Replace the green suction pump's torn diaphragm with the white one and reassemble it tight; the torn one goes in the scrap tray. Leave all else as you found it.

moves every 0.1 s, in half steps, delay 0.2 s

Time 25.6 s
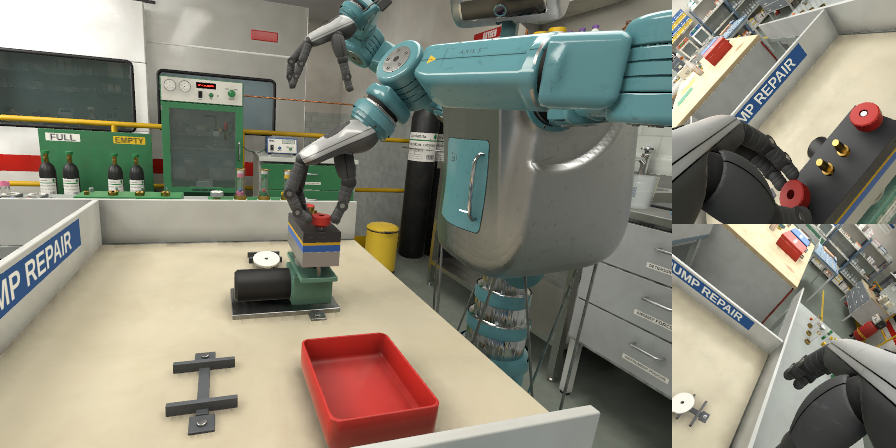C514 R491479467500600500401500488096t515488623i521606624m504606625e515445543 L497531391499600500599501510025t515473625i524434625m507433625e572485339

Lt501494498i499502499m499502499
Lt501489497i499504499m499505498
Lt501486496i499506498m499506497
hold
Lt501487496i499507498m500507497
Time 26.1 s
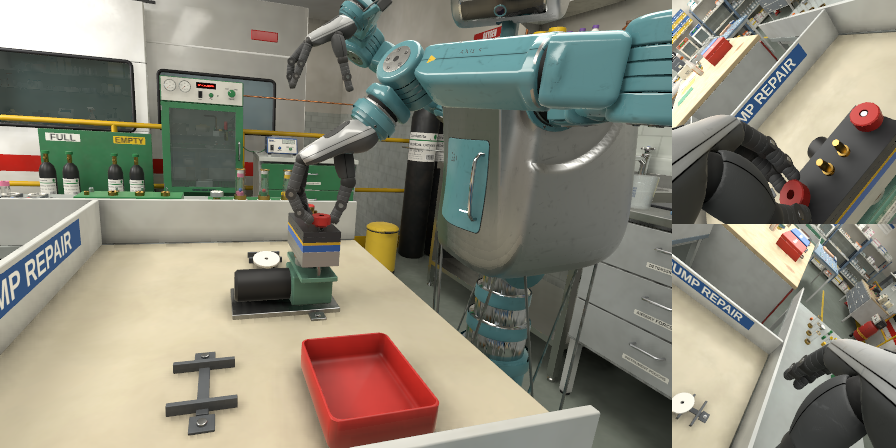C514 R491479467500600500401500488096t515488623i521606624m504606625e515445543 L497531391499600500599501510020t515471624i524436625m506435625e572485339

L500500500500498500500m500507498
L500500500500490500500
L500498500500484500500e486492506
L500496500500480500500
L500496500500480500500
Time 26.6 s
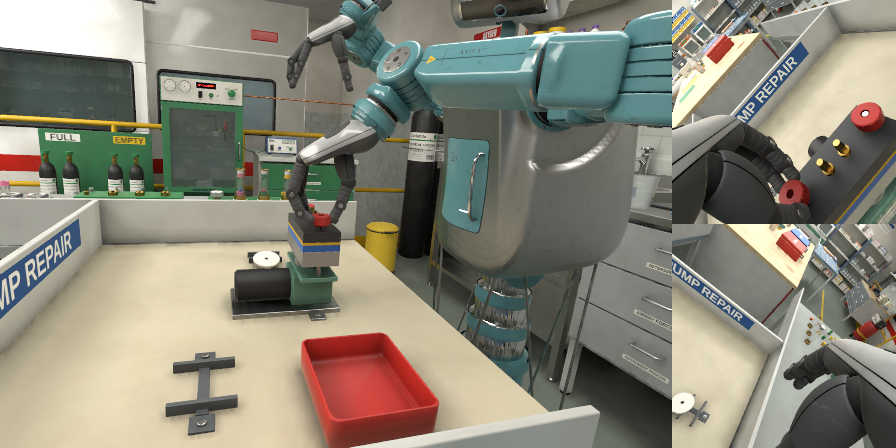C514 R491479467500600500401500488096t515488623i521606624m504606625e515445543 L497531390500600500599501514019t515471624i524436625m506436625e572485340

L500498500500488500500
L500500500
hold
hold
L501484499
L502472491t500487496
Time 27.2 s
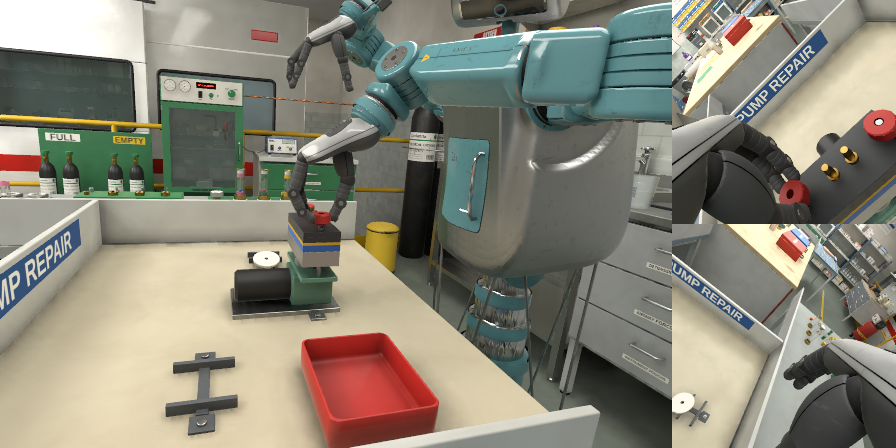C514 R491479467500600500401500488096t515488623i521606624m504606625e515444543 L497531391499600500597501526019t515471624i524437625m506436625e569484340

L510478466500498500500
L516500441
L516538441
L512572454
L507592469500498500500
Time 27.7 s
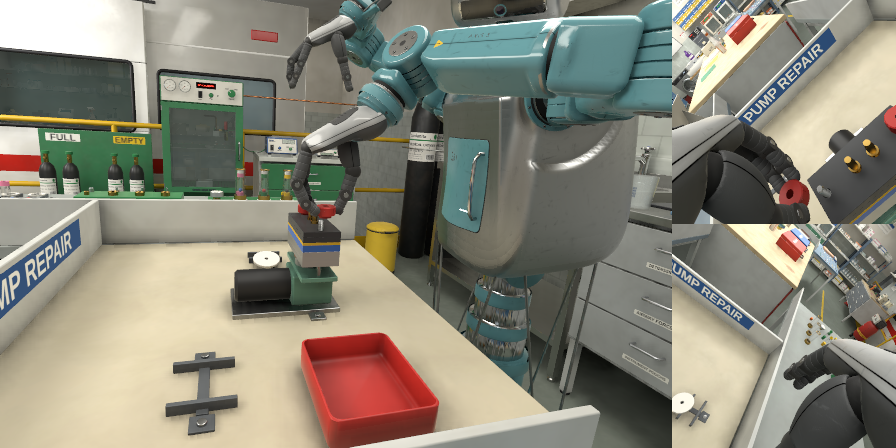C514 R491479467500600500401500488096t515488623i521606624m504606625e515444543 L499527384499600500596501527019t515471624i524437625m506436625e575482338

L506598478
L505598483
L505594486
L502580491
L501564496e487514505
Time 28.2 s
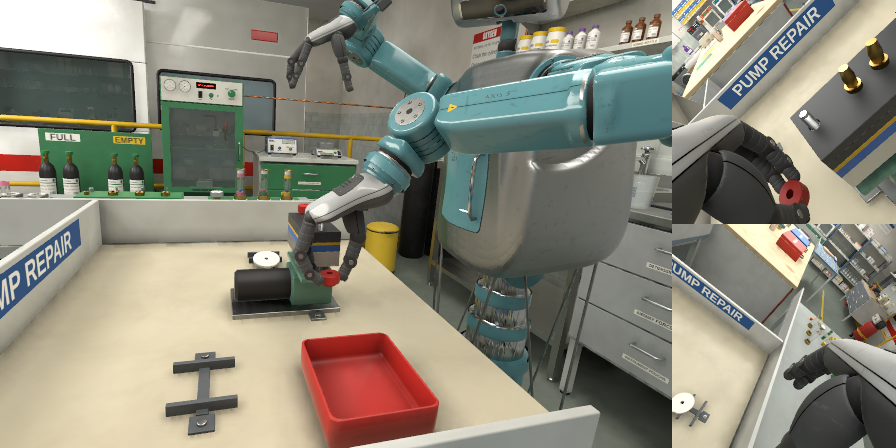C514 R491479467500600500401500488096t515488623i521606624m504606625e515444543 L501550376500600500596500528019t515471624i524437625m506436625e582488337

L500546497
L500530497500500500500
L501518499
hold
hold
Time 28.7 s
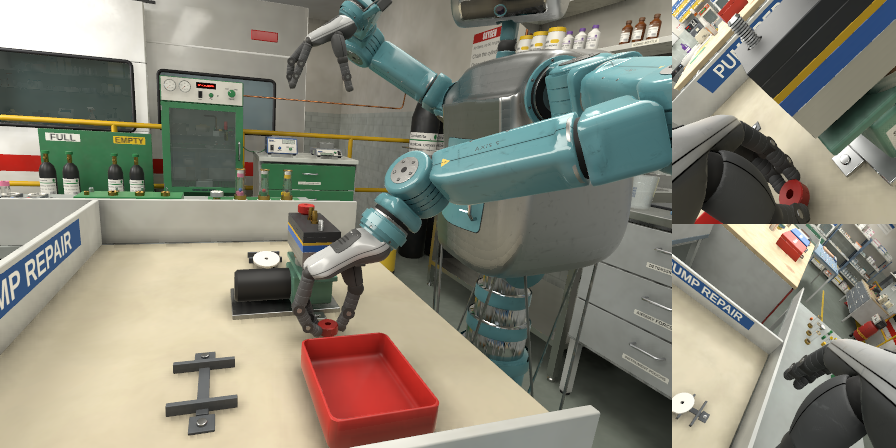C514 R491479467500600500401500488096t515488623i521606624m504606625e515444543 L502566374500600500596500527019t515471624i524437625m506436625e580492338

Lt500491498i499505499m500505498
Lt500497499i500502499m500502499
L500498500t500501500i500499500m500499500
Lt500501500
Lt500501500i500498500m500498500
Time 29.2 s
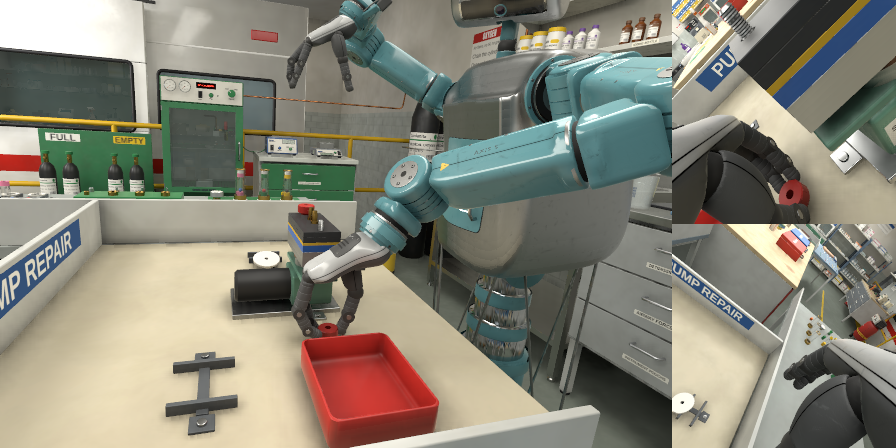C514 R491479467500600500401500488096t515488623i521606624m504606625e515444543 L502567374500600500596500528020t515471624i524437625m506436625e580492338

Lt500502500i500497500m500497500
Lt500506500i500493500m500493500
hold
Lm500496500
hold
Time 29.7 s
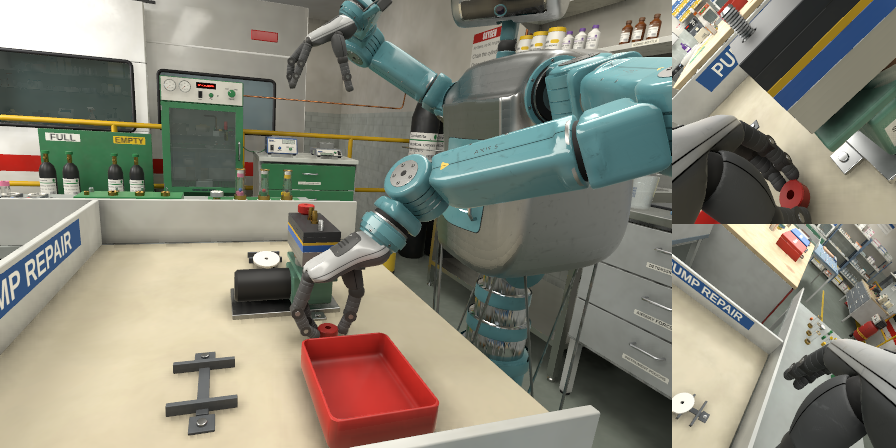C514 R491479467500600500401500488096t515488623i521606624m504606625e515444543 L502566374500600500596500528028t514475624i524432625m506431625e580492338

hold
Lt501500500
L500496500
L500482500
L499462501
L499436504500502500500
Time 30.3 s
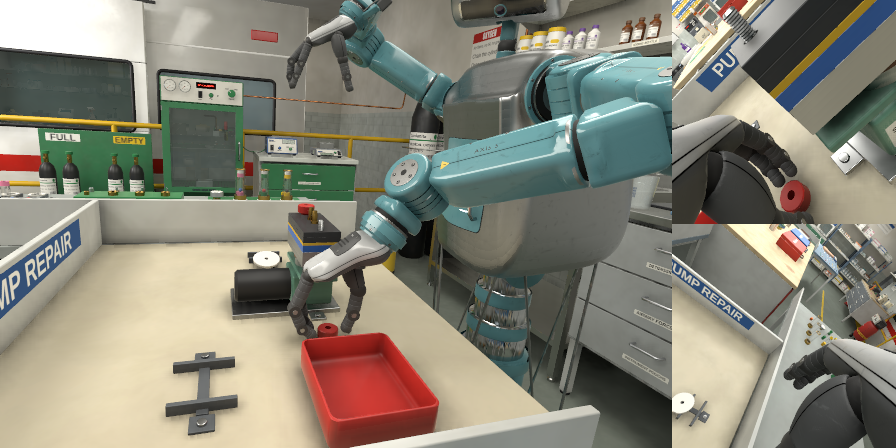C514 R491479467500600500401500488096t515488623i521606624m504606625e515444543 L502566374500600500596500528036t515479624i524428625m506427625e580492338

L499414510500506500500
L495400514500508500500
L494396519500510500500
L494396524499512499500
L492402533499516499500
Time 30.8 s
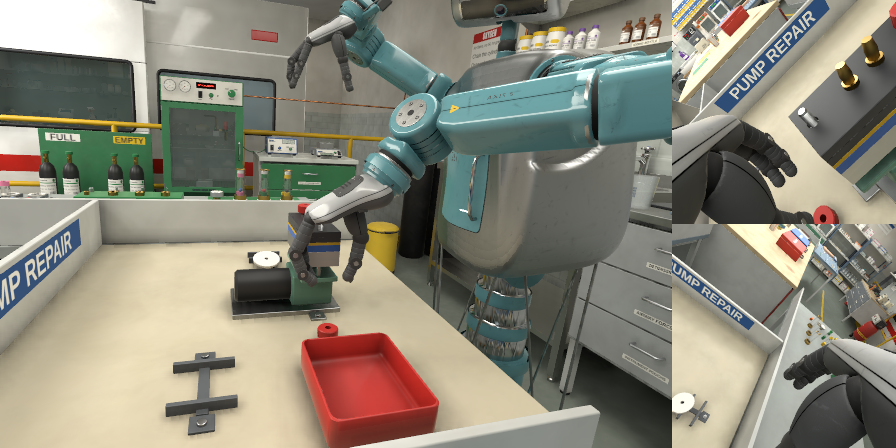C514 R491479467500600500401500488096t515488623i521606624m504606625e515444543 L501545376499600500597501523036t515479624i524428625m506427625e583487337

L487428550500526500500e471480506
L483456563500534500500
L480480569500536500500
L480494569501536499500
L482502570501538499500
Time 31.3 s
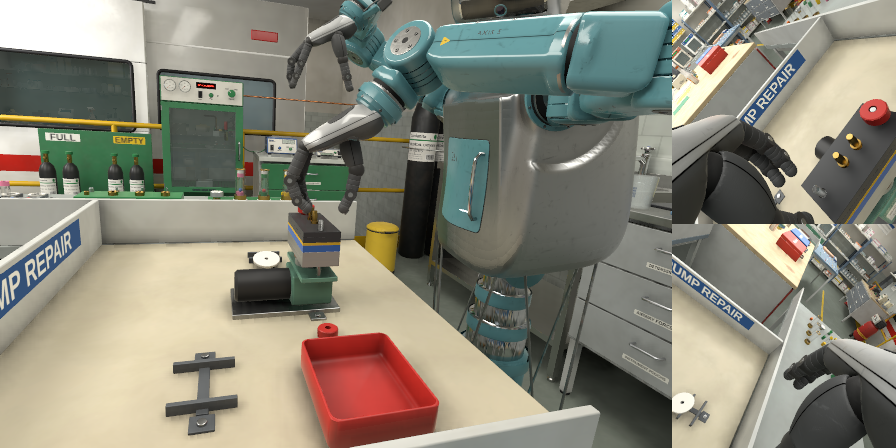C514 R491479467500600500401500488096t515488623i521606624m504606625e515444543 L497526389499600499600501501036t515479624i524428625m506427625e577482338

L482502570500538500500
L482500570500536500500
L480502569501536501500
L483514560501532501500
L487526547500526500500e467506518
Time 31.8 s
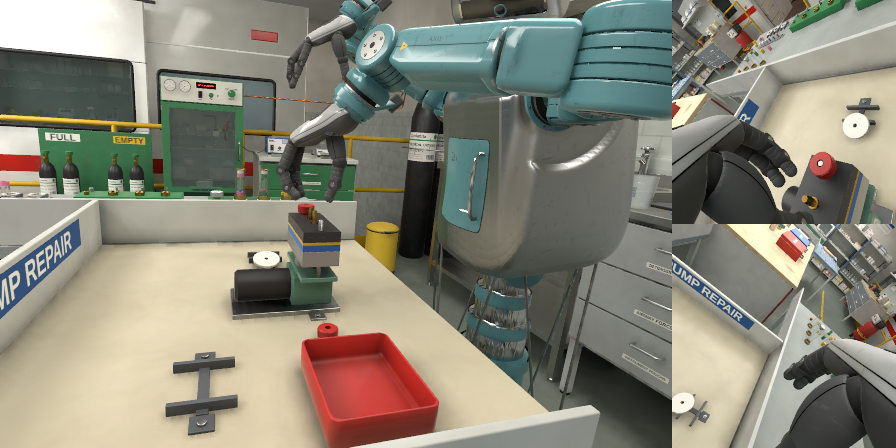C514 R491479467500600500401500488096t515488623i521606624m504606625e515444543 L492526407500600499594500467036t515479624i524428625m506427625e563483343

L493534526500514500500
L498532509
L500522500
L501508499
hold
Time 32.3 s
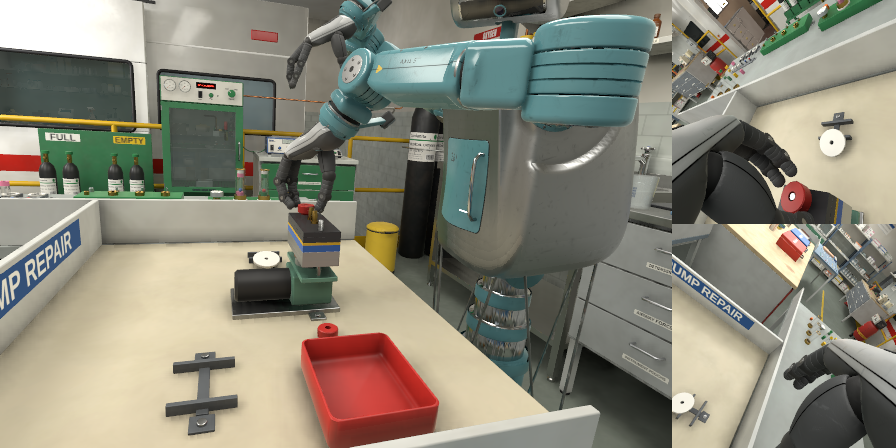C514 R491479467500600500401500488096t515488623i521606624m504606625e515445543 L490533416500600500588500453036t515479624i524428625m506427625e556485347

hold
Lt500498500i500503500m500503500
L500500500t500496500i500505500m500505500
Lt500496500i500505500m500505500
Lt500496500i500505500m501505500
Lt500497500i500505500m501505500
Lt500497500i500505500m500505500
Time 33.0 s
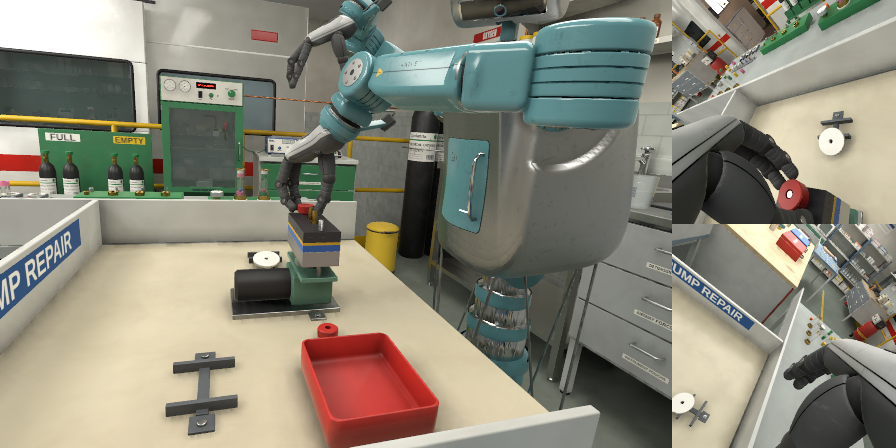C514 R491479467500600500401500488096t515488623i521606624m504606625e515445543 L490533416500600500588500453027t515475624i524433625m506432625e556486347

Lt500496500i500505500m500506500
Lt500495499i499503499m500503499
Lt501483495i498508497m499508496
Lt503472490i498513495m499513493
Lt503470488i498515495m499515493
Lt501476492i498512496m500513495
Lt501479493i498511496m500511495
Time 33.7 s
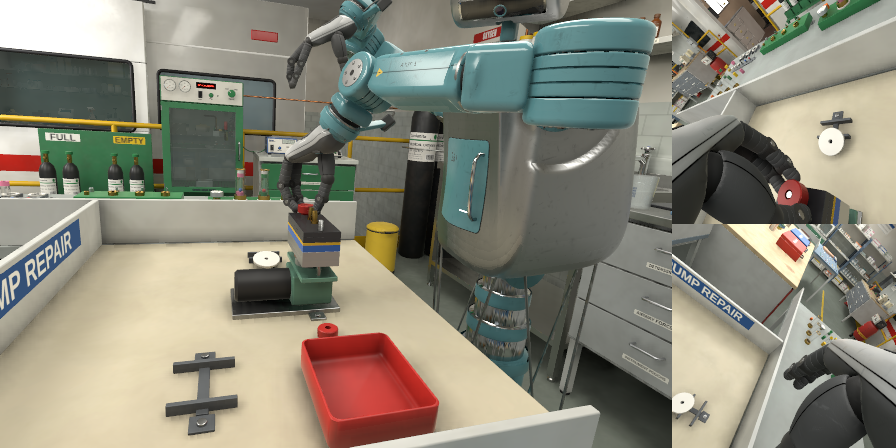C514 R491479467500600500401500488096t515488623i521606624m504606625e515445543 L490533416500600500588500453018t516471624i524438625m506437625e556486347

Lt500479493
L500500500500494500500t501476492i498512496m499513495
L500500500500458500500t501473490i498514495m499514494
L501500499500418500500t502470488i498515495m499515493
L500500497500396500500t503477492i498511496m499513494
L498500496500392500500t507477492m498515494
L500500494500390500500t511474490i497510496m497518492
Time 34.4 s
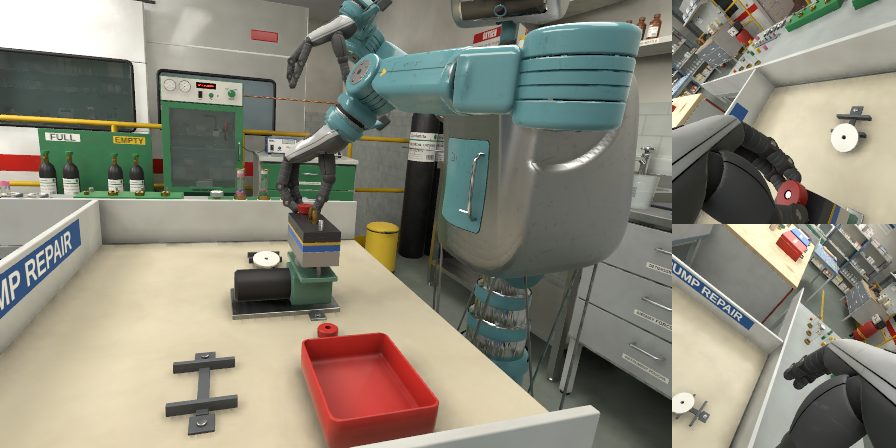C514 R491479467500600500401500488096t515488623i521606624m504606625e515445543 L490533416500600500598500481017t512470623i524440625m508436626e553487349

L501500493499390499500t514471489i497511496m497520491e431500572
L504500496499390499500e434468578
L504500498499400499500t506470488i497514495m499517493e444448573
L504500498497436500500t502470488i498516494m500515493
Le488484519
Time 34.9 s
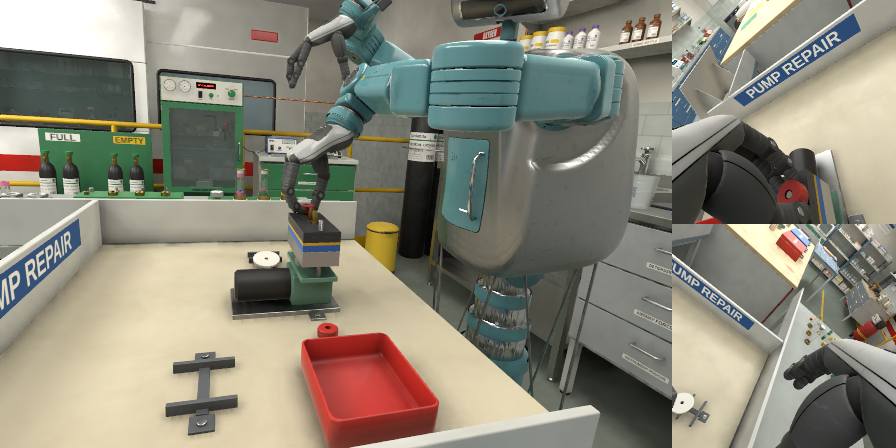C514 R491479467500600500401500488096t515488623i521606624m504606625e515444543 L489533416500600501570500572017t518470624i524438625m505438625e535486366

L503500500
L503500500501500499500
hold
Lt500477492i497512496m499511495
Lt500492498i499504499m500504499
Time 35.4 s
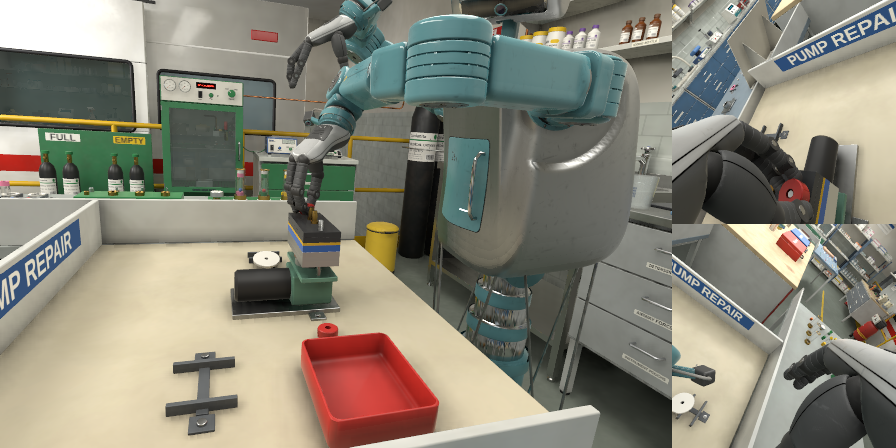C514 R491479467500600500401500488096t515488623i521606624m504606625e515444543 L490533415499600500546501589017t519471624i525439625m506438625e531481372

Lt500501500i500499500m500499500
Lt500501500i500499500m500499500
Lt500501500i500498500m500499500
Lt500502500i500498500m500498500
Lt499505499i500494499m500494499
L500500500t497508499i499491499m500492499
Lt497505500i499493500
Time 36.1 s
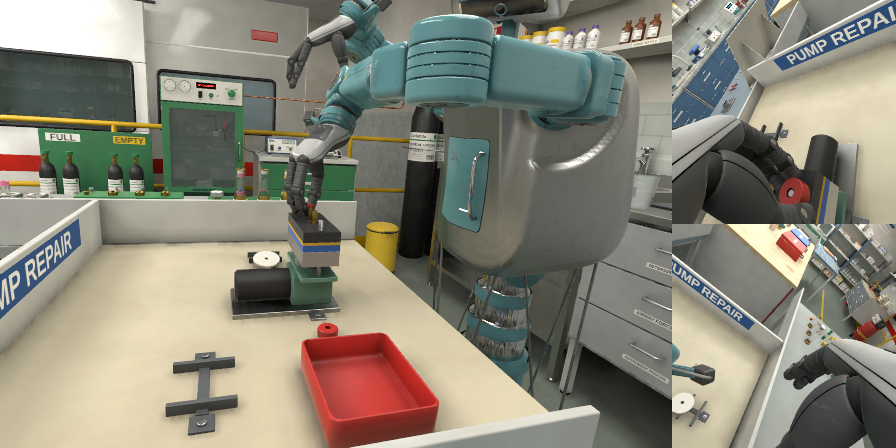C514 R491479467500600500401500488096t515488623i521606624m504606625e515444543 L490533415500600500547500588023t519473624i525435626m506435626e531481371

Li499497500m500497500
L500500500500508500500t499500500
L500500500500544500500t499499500e519480471
L500500500500584500500
L501500499500604500500
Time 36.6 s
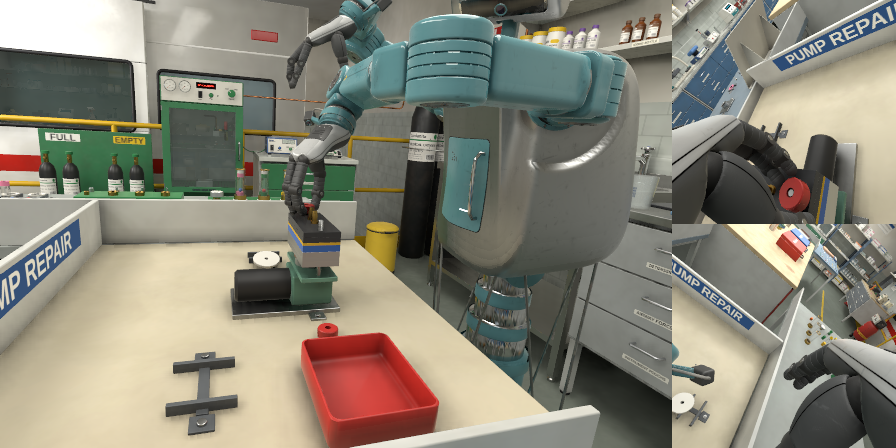C514 R491479467500600500401500488096t515488623i521606624m504606625e515444543 L490533415500600500549500587037t516480624i524428625m506428625e531481371

L497500500500602500500e563492428
L476496511500566500500
L457496517
L451498509
L457498493t500497500
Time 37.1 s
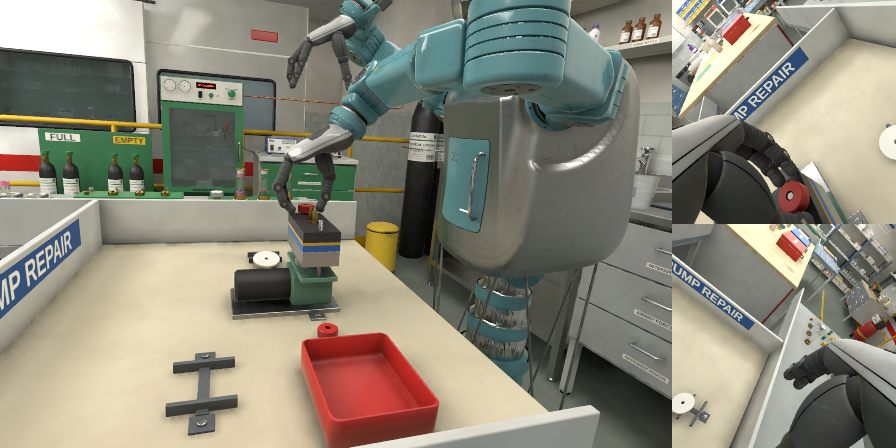C514 R491479467500600500401500488096t515488623i521606624m504606625e515444543 L488533416500600500596500529036t515479624i524428625m506428625e543477357

L469500474t499494500
L484500461t498493500
L505502456t494494499
L524502462500500500500
L536502481t493502500
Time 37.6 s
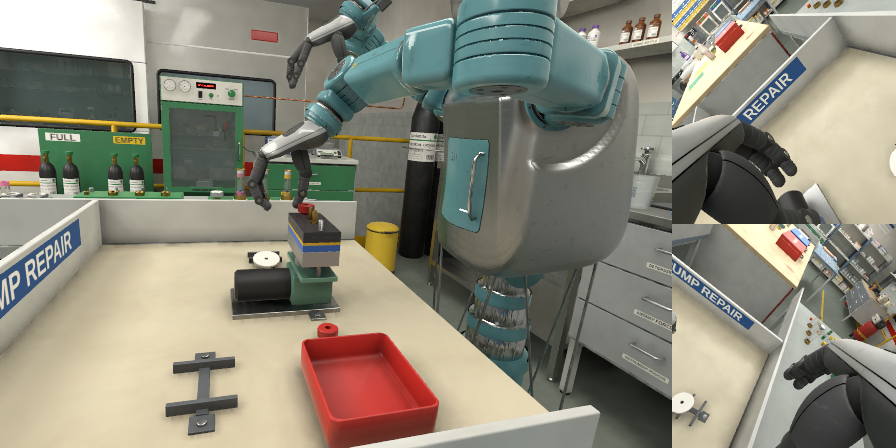C514 R491479468500600500401500488096t515488623i521606624m504606625e515444543 L479532414500600500596500528035t521478624i524428625m506428625e542478358

L538502503t495505501e514494488
L528500523t497506501
L514500535t500507501
L496500540t503507501
L478500536t508505501
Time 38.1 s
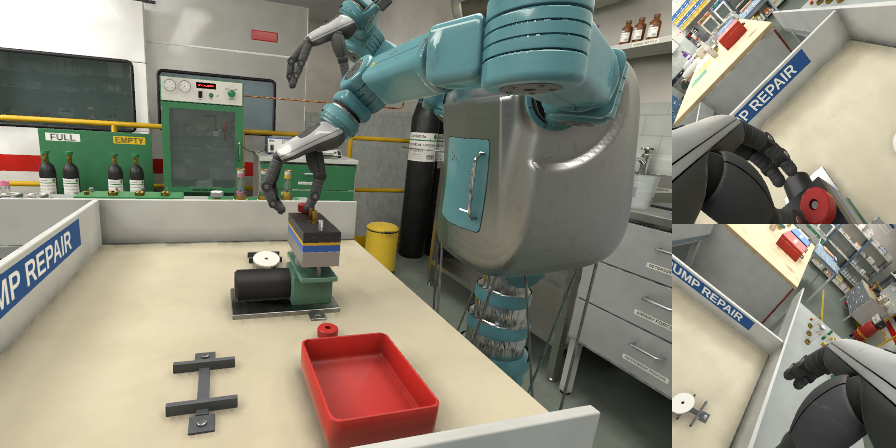C514 R491479467500600500401500488096t515488623i521606624m504606625e515444543 L486532411500600500596500528031t510474623i524428625m506428625e546477354

L464500519t510499501
L460500499t510493500
L468500476t506490500
L481500461t502488499
L504500457t497489499
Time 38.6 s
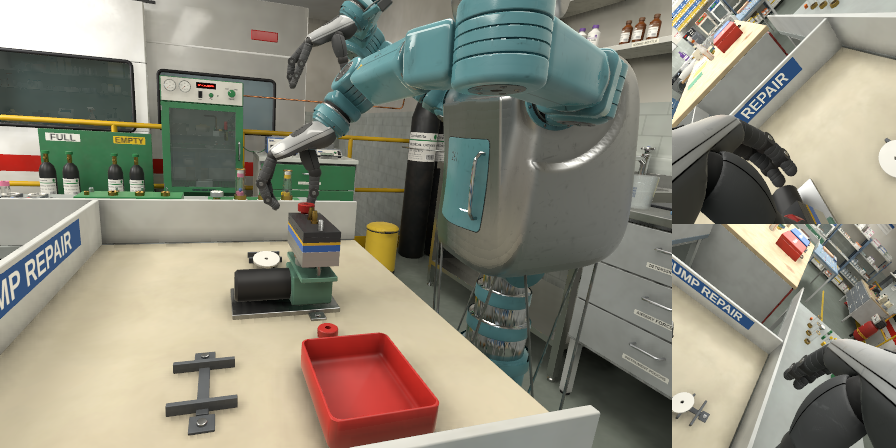C514 R491479468500600500401500488096t515488623i521606624m504606625e515444543 L481532417500600500596500527045t517488625i524428625m506428625e541478359

L521500459t494492499
L534502477t491499500e526494475
L538502500t490505501
L531502523t491509502
L517502537t496513502
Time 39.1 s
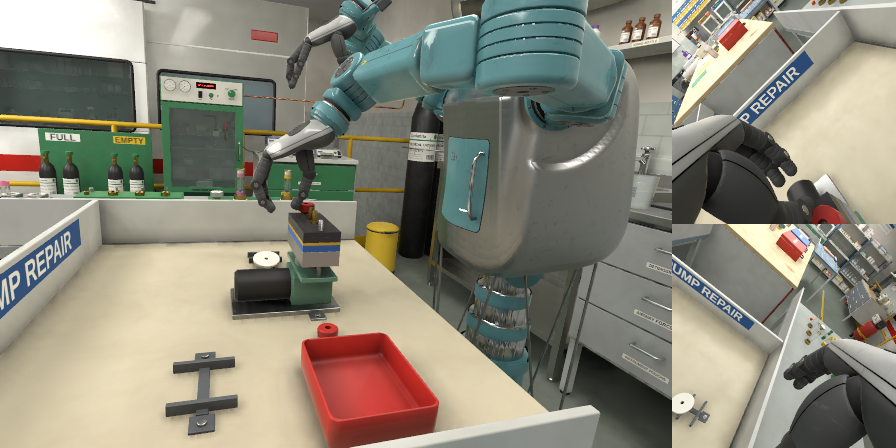C514 R491479467500600500401500488096t515488623i521606624m504606625e515444543 L483532409499600500596500528025t520468622i524428625m506428625e546477354

L498502541t501514502
L479502541t507512502
L466500523t512504501
L459500500t513496501
L468498476t509491500
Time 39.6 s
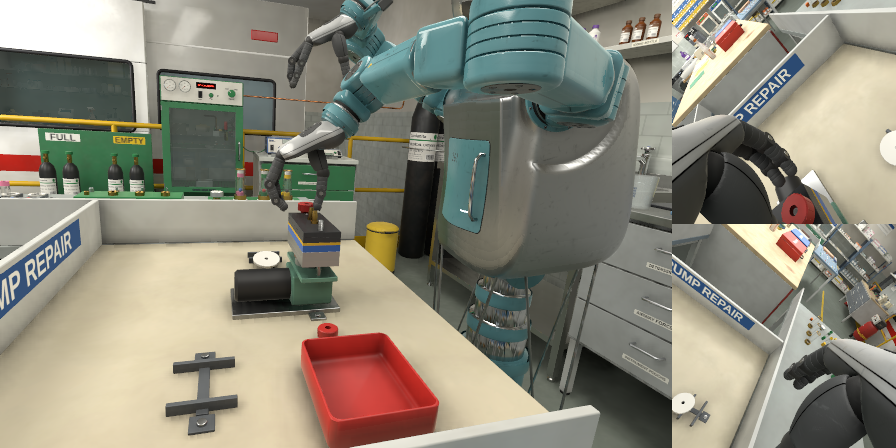C514 R491479467500600500401500488096t515488623i521606624m504606625e515445543 L485532416500600500596500527044t505487624i524428625m506428625e542477358

L483498463t504488500
L502500459t498487499
L518502460t492488499e530496473
L533502473t487493500
L541502494t486503501
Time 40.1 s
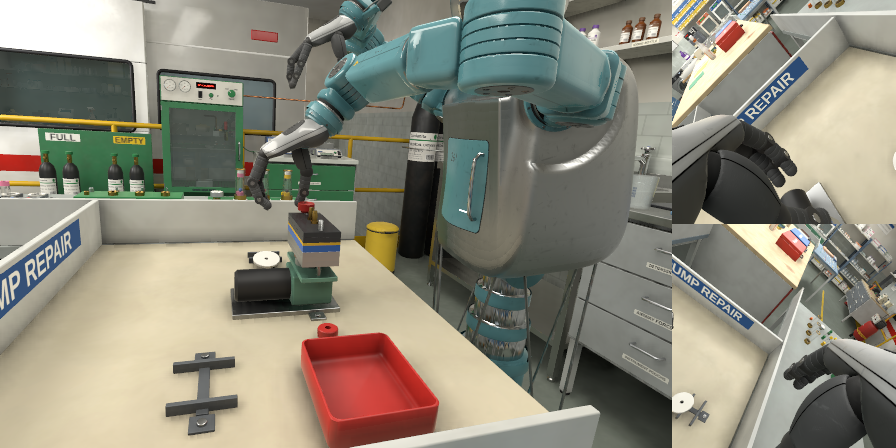C514 R491479468500600500401500488096t515488623i521606624m504606625e515445543 L480532413500600501596500527038t530481624i524428625m506428625e543478357

L533504520t488509502
L517504537t493515502
L499502543t498517502
L482502540t506517503
L467500527t511510503
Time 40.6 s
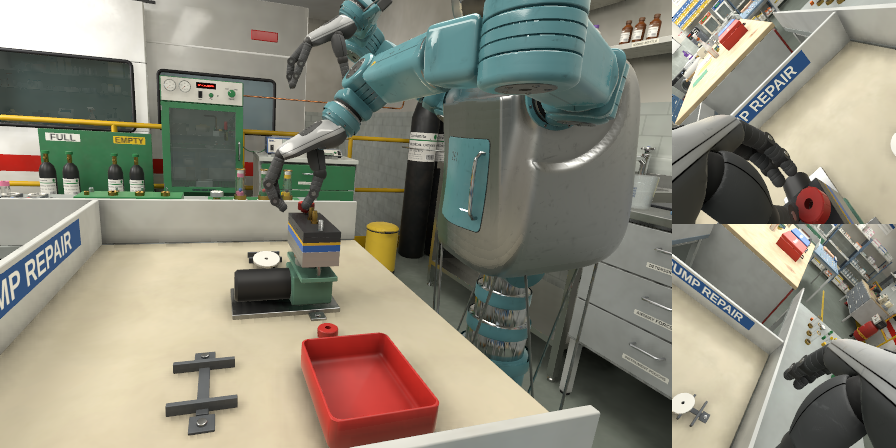C514 R491479467500600500401500488096t515488623i521606624m504606625e515444543 L486532412500600500596500528025t506468622i524428625m506428625e545477355

L461500505t516500502
L467500480t515491501
L478500461t510485500e516494482
L499500456t503481499
L518502460t498482499
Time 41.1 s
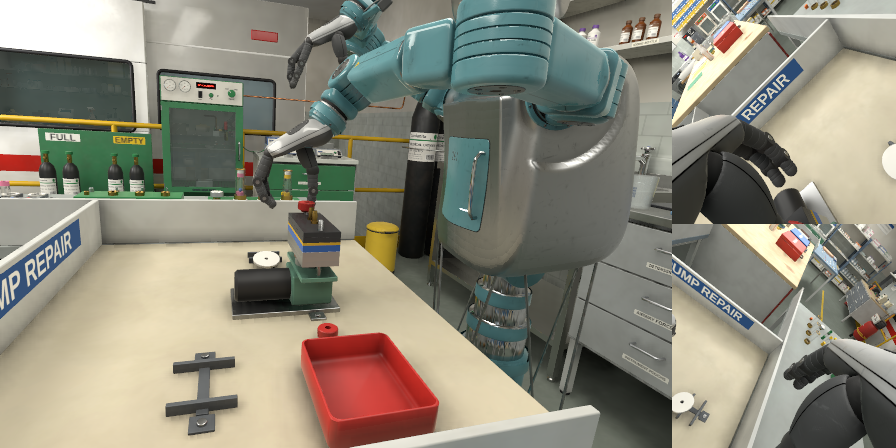C514 R491479468500600500401500488096t515488623i521606624m504606625e515444543 L480531416500600500596499527051t522494625i524428625m506428625e542477358

L528500472t491483499
L535500486t486485499
L529500504t480490500
L515502519t479492500
L494502524t479496500
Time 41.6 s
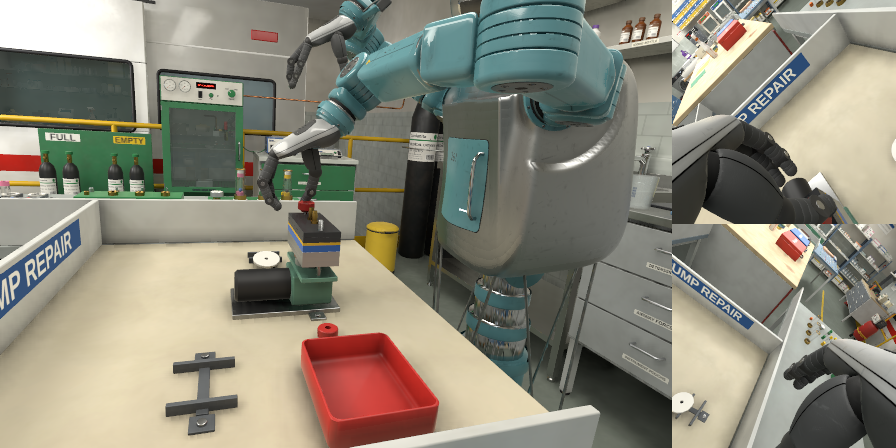C514 R491479468500600500401500488096t515488623i521606624m504606625e515444543 L485531412500600501596500528035t537477623i524428625m506428625e546477354

L477502522t482498500
L466502507t480498498
L463502490t483497498
L470502470t486497498e508496491
L482502454e519494482
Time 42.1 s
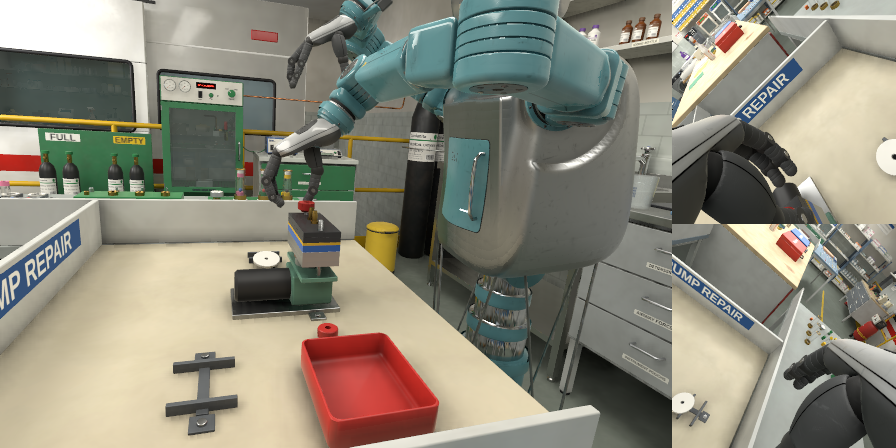C514 R491479467500600500401500488096t515488623i521606624m504606625e515444543 L483531418500600500596500527033t516476624i524428625m506428625e541477359

L505502450t487500498
L522500464t498504500
L532500486t509506502
L533500506t512505502
L526500521
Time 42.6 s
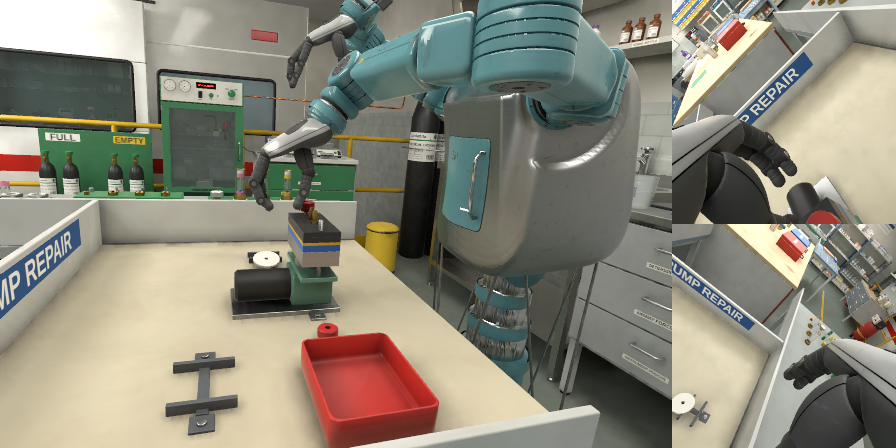C514 R491479467500600500401500487096t515488623i521606624m504606625e515444543 L482531410500600500596500528031t503474622i524428625m506428625e545477355

L513500533
L493500540t505501500
L476500538t507500500
L463500520t509496500
L459500498t507492500
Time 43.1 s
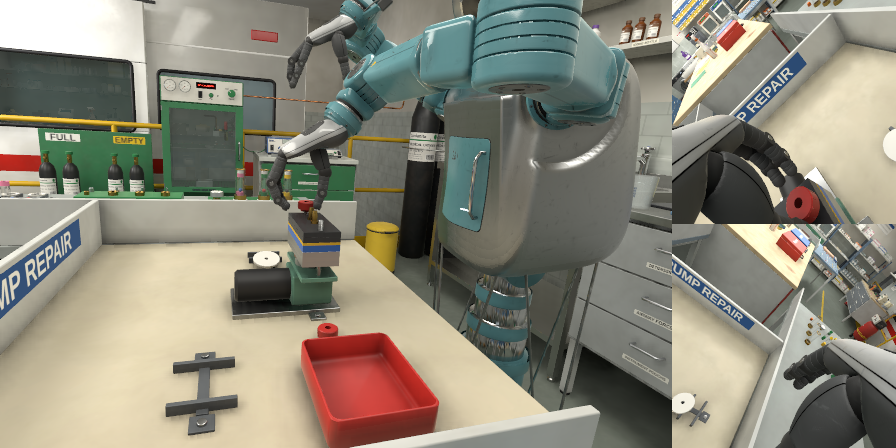C514 R491479467500600500401500488096t515488623i521606624m504606625e515444543 L487531415500600500596500527040t509483624i524428625m506428625e544477356

L471500476t502494500e504494496
L487498464t500496500
L507500463t497499500
L523502466t495502500
L533502484t495505501
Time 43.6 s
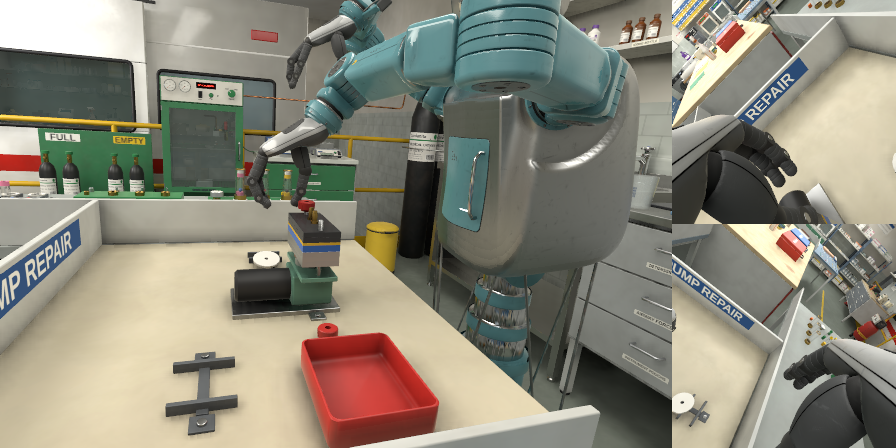C514 R491479467500600500401500488096t515488623i521606624m504606625e515444543 L479531413500600500596500528033t520476624i524428625m506428625e542477358

L538502505t496507501
L538500527t499506501
L533500541500504500500t501505500
L520500529500520500500t502502500
L506500511500532500500t501500500
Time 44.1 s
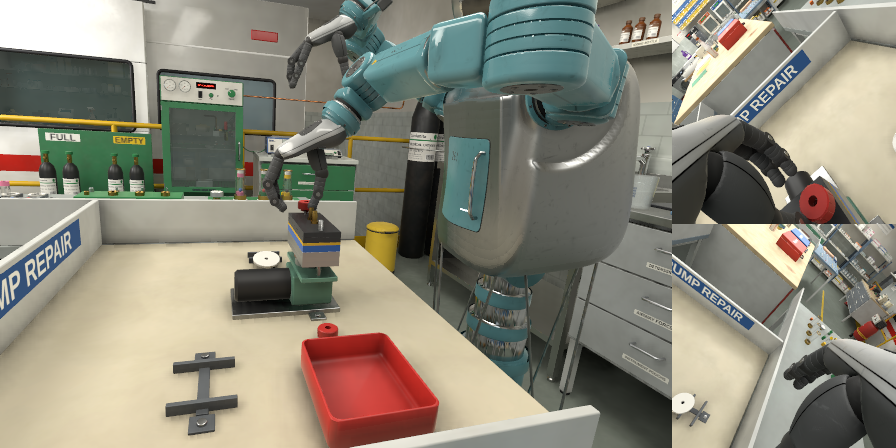C514 R491479467500600500401500488096t515488623i521606624m504606625e515444543 L487531411500600500596500528036t513479624i524428625m506428625e547477354

L501500501500526500500t501498500
hold
hold
L499500499
Lt500497500i500502500m500502500
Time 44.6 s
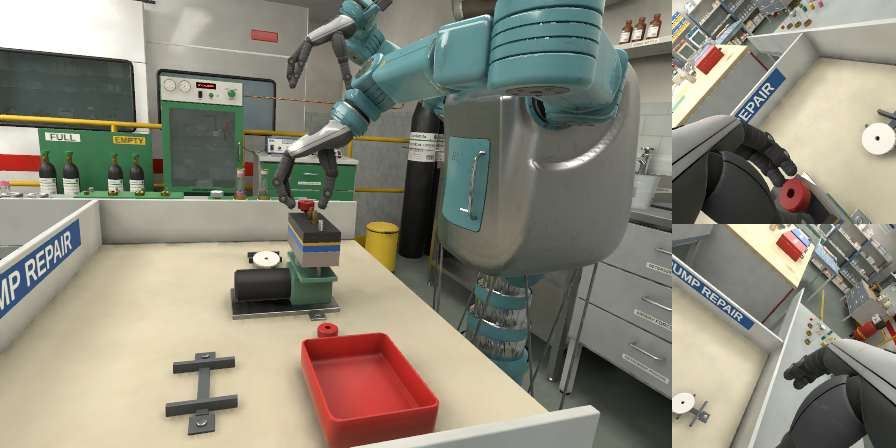C514 R491479467500600500401500488096t515488623i521606624m504606625e515444543 L490531415500600500599500510037t515479624i524428625m506428625e548478352

Lt500495500i500504500m500504500
Lm500504500
Lt500495500i500504500m500504500
Lt500496500i500504500m500504500
Lt500496500i500504500m500504500
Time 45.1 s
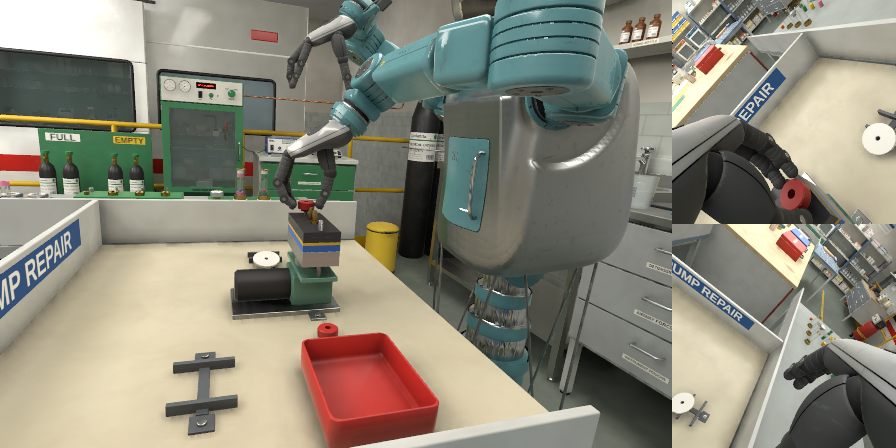C514 R491479467500600500401500488096t515488623i521606624m504606625e515444543 L489531415500600500599500510029t515475624i524431625m506431625e548478352

Lt500501500i500504500m500504500
L500500500i500504500m500504500
Lt500498499i499499500m501500500
Lt501491498i499500499m500501499
Lt501487497i499502499m500503498
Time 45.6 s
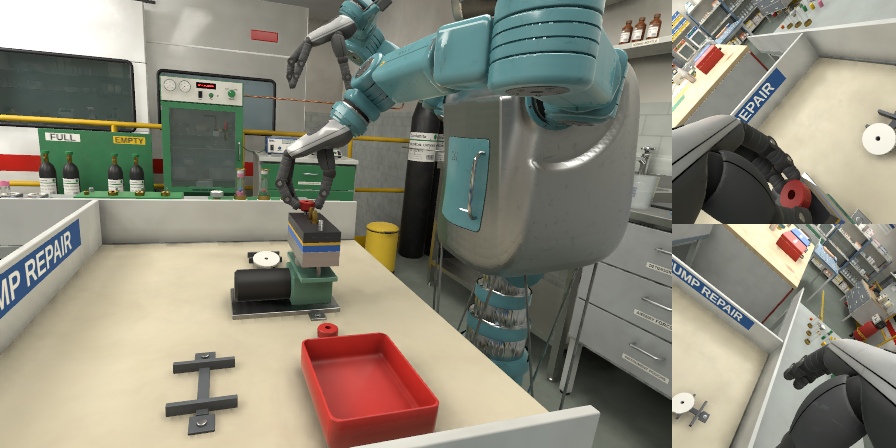C514 R491479467500600500401500488096t515488623i521606624m504606625e515444543 L489531415500600500599500510023t515474624i524436625m506436625e548478352

Lt501486497i499506499m499506498
hold
hold
L500500500500498500500m500506498
L500500500500492500500e493492507
L500498500500486500500
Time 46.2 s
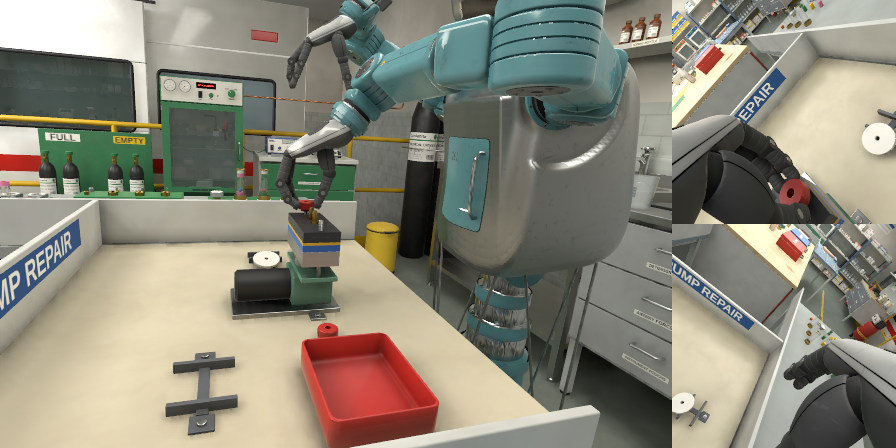C514 R491479467500600500401500488096t515488623i521606624m504606625e515444543 L490531415500600500599500510020t515471624i523436625m506436625e548478352

L500496500500480500500
L499496501500478500500
L499498501500486500500
hold
hold
